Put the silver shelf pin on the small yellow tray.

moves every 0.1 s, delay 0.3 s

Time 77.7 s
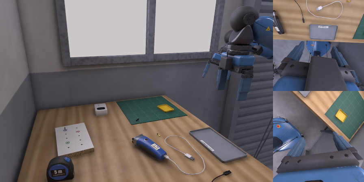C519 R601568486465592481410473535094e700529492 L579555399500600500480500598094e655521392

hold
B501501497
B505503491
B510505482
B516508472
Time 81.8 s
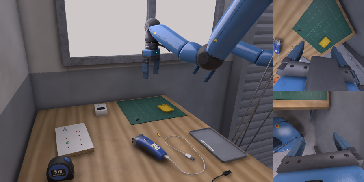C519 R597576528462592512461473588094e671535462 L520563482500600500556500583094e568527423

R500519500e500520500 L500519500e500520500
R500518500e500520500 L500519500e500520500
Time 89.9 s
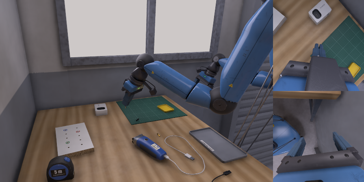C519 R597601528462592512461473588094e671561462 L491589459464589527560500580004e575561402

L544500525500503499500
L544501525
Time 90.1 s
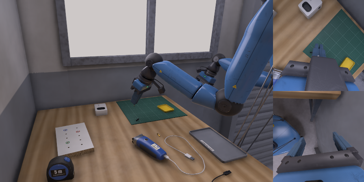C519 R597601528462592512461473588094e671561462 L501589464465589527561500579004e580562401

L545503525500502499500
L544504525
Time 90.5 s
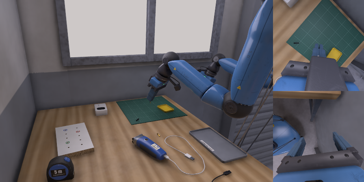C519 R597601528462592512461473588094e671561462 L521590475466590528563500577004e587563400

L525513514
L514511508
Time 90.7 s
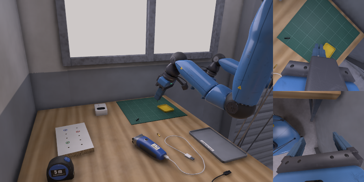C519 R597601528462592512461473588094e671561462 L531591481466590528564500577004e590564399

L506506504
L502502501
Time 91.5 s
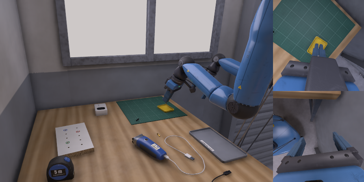C519 R597601528462592512461473588094e671561462 L541596486467590529566500575003e592564399

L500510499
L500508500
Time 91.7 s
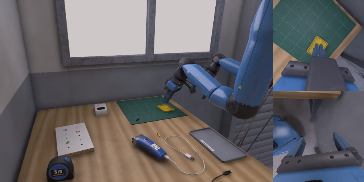C519 R597601528462592512461473588094e671561462 L541598486467590529565500576003e592564399

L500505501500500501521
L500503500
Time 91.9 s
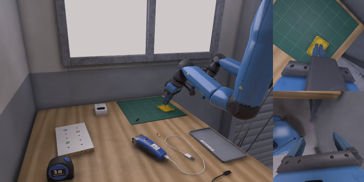C519 R597601528462592512461473588094e671561462 L540600486467590529565500576003e592564398

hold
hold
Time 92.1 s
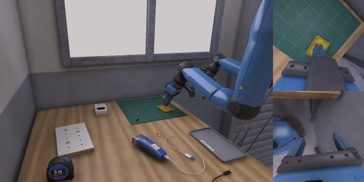C519 R597601528462592512461473588094e671561462 L540602486467590529565500576003e592564397

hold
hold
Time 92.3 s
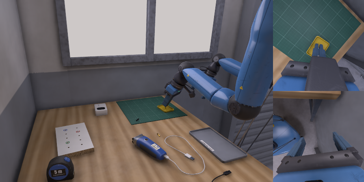C519 R597601528462592512461473588094e671561462 L540602486466590529565500576003e592564397

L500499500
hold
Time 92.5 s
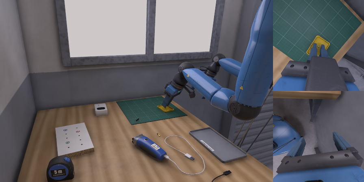C519 R597601528462592512461473588094e671561462 L540603486466590529565500576022e592564397

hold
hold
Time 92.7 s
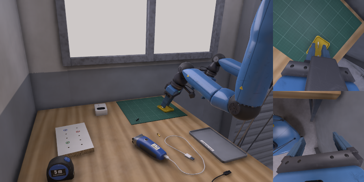C519 R597601528462592512461473588094e671561462 L540603486466590528565500576024e592564397

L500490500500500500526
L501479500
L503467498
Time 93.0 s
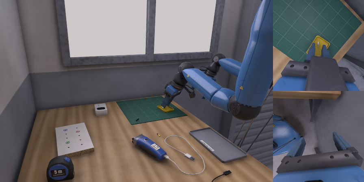C519 R597601528462592512461473588094e671561462 L540603486466590529565500576024e592564397

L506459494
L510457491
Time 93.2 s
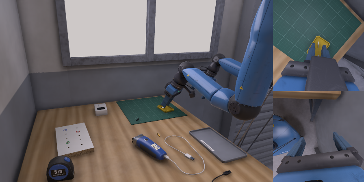C519 R597601528462592512461473588094e671561462 L540601486466590529565500576024e592564397

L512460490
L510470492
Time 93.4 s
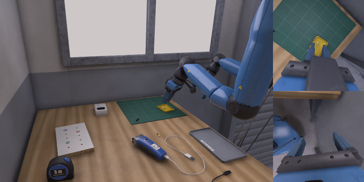C519 R597601528462592512461473588094e671561462 L541594485466590529565500576034e592564398

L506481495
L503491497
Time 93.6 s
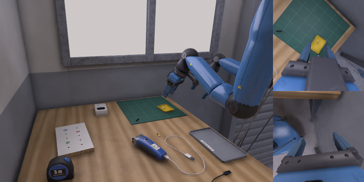C519 R597601528462592512461473588094e671561462 L543584484466590529565500576050e592564399

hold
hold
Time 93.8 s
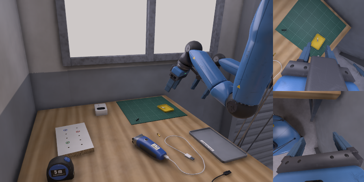C519 R597601528462592512461473588094e671561462 L545577482466590529565500576050e592564400

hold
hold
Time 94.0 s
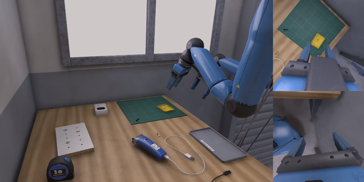C519 R597601528462592512461473588094e671561462 L546575481466590529565500576050e591564401

hold
hold
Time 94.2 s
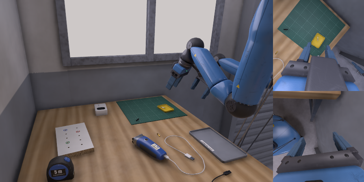C519 R597601528462592512461473588094e671561462 L546575481466590529565500576050e591564401

hold
hold
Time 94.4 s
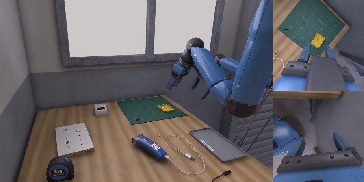C519 R597601528462592512461473588094e671561462 L546575481466590529565500576050e591564401

hold
hold
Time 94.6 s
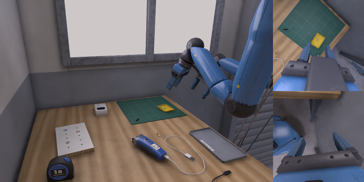C519 R597601528462592512461473588094e671561462 L546575481466590529565500576050e591564401

hold
hold
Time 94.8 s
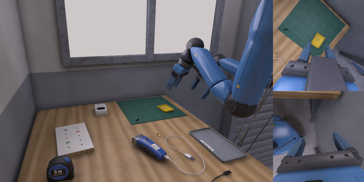C519 R597601528462592512461473588094e671561462 L546575481466590529565500576050e591564401

done
